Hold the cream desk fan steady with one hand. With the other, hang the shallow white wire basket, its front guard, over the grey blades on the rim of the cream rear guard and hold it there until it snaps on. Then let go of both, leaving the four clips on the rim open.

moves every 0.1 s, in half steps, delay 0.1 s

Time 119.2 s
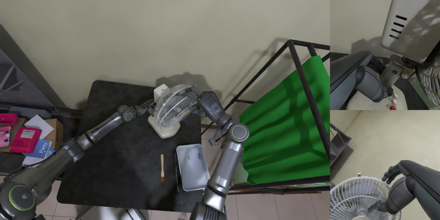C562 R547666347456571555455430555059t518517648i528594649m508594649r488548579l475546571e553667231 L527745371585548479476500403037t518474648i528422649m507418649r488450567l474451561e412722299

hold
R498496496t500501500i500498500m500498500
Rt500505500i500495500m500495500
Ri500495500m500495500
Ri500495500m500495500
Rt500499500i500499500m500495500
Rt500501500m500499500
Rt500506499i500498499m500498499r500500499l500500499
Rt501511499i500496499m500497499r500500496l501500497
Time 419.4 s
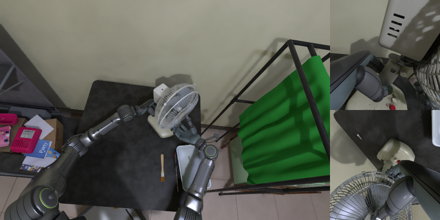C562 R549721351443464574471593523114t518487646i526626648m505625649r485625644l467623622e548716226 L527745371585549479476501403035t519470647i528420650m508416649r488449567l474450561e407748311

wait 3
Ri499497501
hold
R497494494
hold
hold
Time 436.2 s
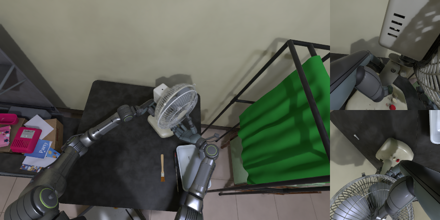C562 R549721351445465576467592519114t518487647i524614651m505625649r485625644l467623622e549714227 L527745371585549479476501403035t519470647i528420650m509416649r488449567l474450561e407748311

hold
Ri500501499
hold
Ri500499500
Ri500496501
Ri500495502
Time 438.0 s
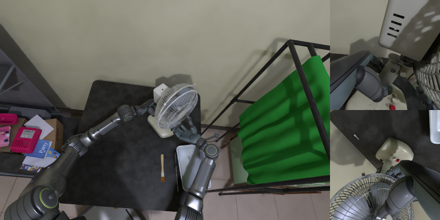C562 R549721351445465576467592519114t518487647i524616650m505625649r485625644l467623622e549714227 L527745371585549479475502403035t519470647i529420649m507416649r488449567l474450561e407748311

Ri500496501
hold
hold
hold
Ri500499500
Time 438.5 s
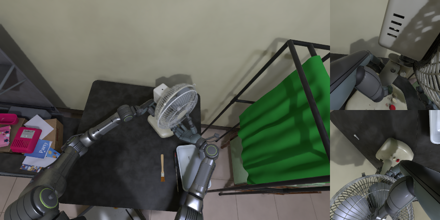C562 R549721351445465576467592519114t518487647i525614651m505625649r485625644l467623622e549714227 L527745371585549479475502403035t519470647i529420649m507416649r488449567l474450561e407748311

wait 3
Ri500498501
hold
Ri500499500
Ri500500499
Ri499501499
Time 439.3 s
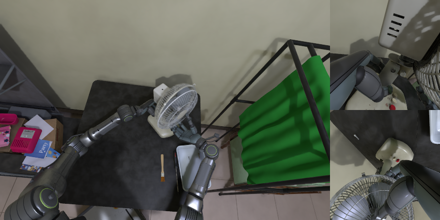C562 R549721351445465576467592519114t518487647i525614651m505625649r485625644l467623622e549714227 L527745371585549479475502403035t519470647i529420649m507416649r488449567l474450561e407748311

Ri499500500
Ri499497501
hold
hold
hold
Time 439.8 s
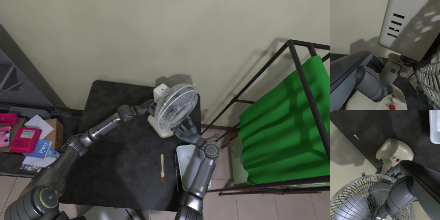C562 R549721351445465576467592519114t518487647i524614651m505625649r485625644l467623622e549714227 L527745371585549479475502403035t519470647i529420649m507416649r488449567l474450561e407748311

hold
Ri500499500
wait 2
Ri500498501
Ri500497501 Li497519494m500525490
Ri500498501
Ri501500500
hold
Ri500501499
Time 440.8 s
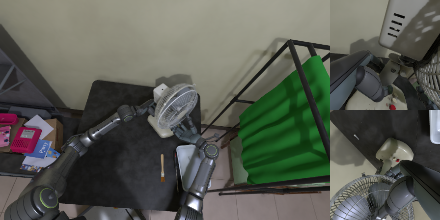C562 R549721351445465576467592519114t518487647i525615651m505625649r485625644l467623622e549714227 L527745371585549479476501403035t519470647i528420649m508416649r488449567l474450561e407748311

R499498494i500501499
R499500494
Ri499498501
Ri499495502
hold
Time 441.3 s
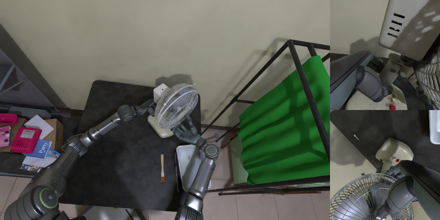C562 R549721351445465576467592519114t518487647i525617650m505625649r485625644l467623622e549714227 L527745371585549479476501403035t519470647i528420649m508416649r488449567l474450561e407748311

Ri500498500
hold
Ri500502499
hold
hold
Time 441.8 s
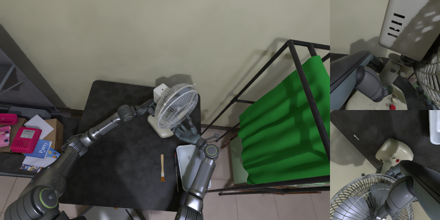C562 R549721351445465576467592519114t518487647i525616650m505625649r485625644l467623622e549714227 L527745371585549479476501403035t519470647i528420649m508416649r488449567l474450561e407748311

hold
Ri499498500
hold
Ri499497501
Ri500497501
Ri500496501
Ri500495501
hold
Ri500498500
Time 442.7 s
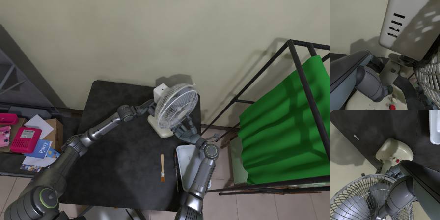C562 R549721351445465576467592519114t518487647i524614651m505625649r485625644l467623622e549714227 L527745371585549479476501403035t519470647i528420649m508416649r488449567l474450561e407748311

Ri500499500
hold
hold
Ri500498501
hold
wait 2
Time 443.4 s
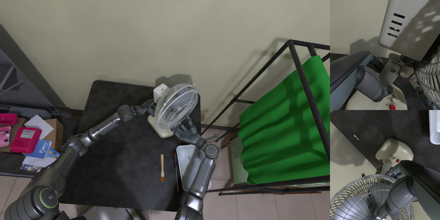C562 R549721351445465576467592519114t518487647i525613651m505625649r485625644l467623622e549714227 L527745371585549479476501403035t519470647i528420649m508416649r488449567l474450561e407748311

Ri500499500
hold
Ri500501500
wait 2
Ri500499500
Ri500500499
Ri500501499
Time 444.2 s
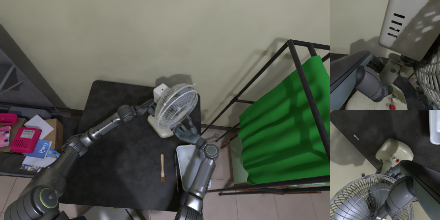C562 R549721351445465576467592519114t518487647i525616651m505625649r485625644l467623622e549714227 L527745371585549479476501403035t519470647i528420649m508416649r488449567l474450561e407748311

hold
Ri500497501
Ri500496502
Ri500495502
Ri500498500
R497498494
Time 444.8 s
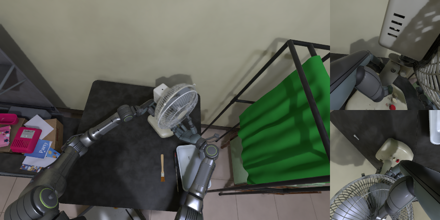C562 R549721351445465576467592519114t518487647i525616651m505625649r485625644l467623622e549714227 L527745371585549479476501403035t519470647i528420649m508416649r488449567l474450561e407748311

R499502494i500502499
R499504494
R499504494500500498500i499499500
R497500492495500495500i499499500
R495496491493500491500i499498501
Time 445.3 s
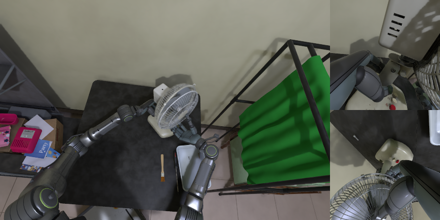C562 R549722351445465576467592519114t518487647i525617650m505625649r485625644l467623622e549714227 L527745371585549479476501403035t519470647i528420649m508416649r488449567l474450561e407748311

R493492491491500489500i500497501
R493492491490500487500i500497501
R495492493491500489500
R497492492493498491500i500499500
R499490494493498493500
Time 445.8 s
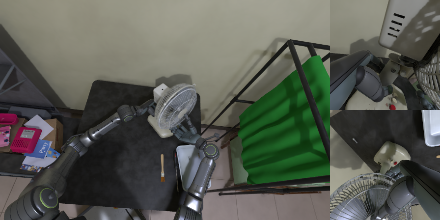C562 R548723350443473577474596514114t518487647i525616651m505625649r485625644l467623622e548715227 L527745371585549479476501403035t519470647i528420649m508416649r488449567l474450561e407748311

R499490494493498493500i500499500
R499490494493498493500
R499490494493498493500
R498492496495498493500
R498492498495498495500t501501500
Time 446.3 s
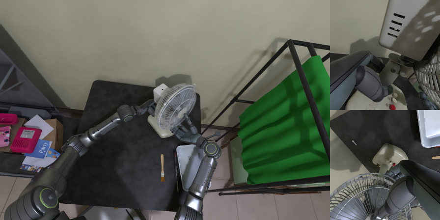C562 R549722350441480578479597509114t518486646i525616650m505625649r485625644l467623622e548714227 L527745371585549479476501403035t519470647i528420649m508416649r488449567l474450561e407748311

R496494498
Rt500502500i500498500
Rt500503501i500498501
Ri500497501
Ri500498501
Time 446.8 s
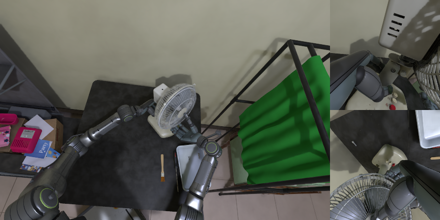C562 R549722350440482578480598507114t518486646i525616650m505625649r485625644l467623622e549712228 L527745371585549479476501403035t519470647i528420649m508416649r488449567l474450561e407748311

Rt501505501i500498500
Rt501506501i500499500
hold
Ri500499500
hold
Rt500504501
Ri499497501
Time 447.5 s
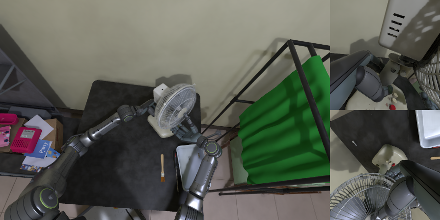C562 R549721350440482578480598508114t518488646i525617650m505625649r485625644l467623622e549712228 L527745371585549479476501403035t519470647i528420649m508416649r488449567l474450561e407747311

hold
hold
hold
hold
Ri500498500
hold
hold
hold
Ri500497501
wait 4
Rt500505501
Ri500498500
hold
hold
Ri500496501
Ri500495502
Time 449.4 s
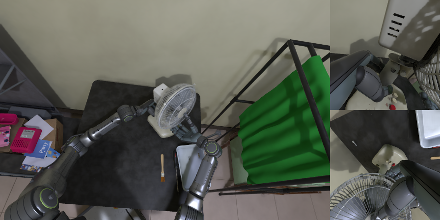C562 R549721350440482578480598507114t518488646i525617650m505625649r485625644l467623622e549712228 L527745371585549479476501403035t519470647i528420649m508416649r488449567l474450561e407748311

hold
Ri500496501
Ri500496500
Ri500499500
Ri500503499
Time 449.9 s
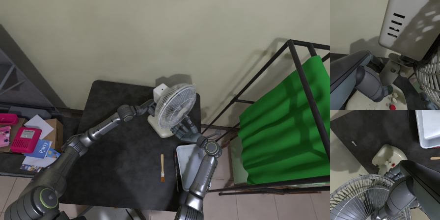C562 R549722350440482578480598507112t518489647i525614651m505625649r485625644l467623622e549712228 L527745371585549479476501403035t519470647i528420649m508416649r488449567l474450561e407748311

Ri500505498
Ri499507497
Ri499509497
R498498496i500510497
R498502496i500510497
R498504496i501506498
R496504498
hold
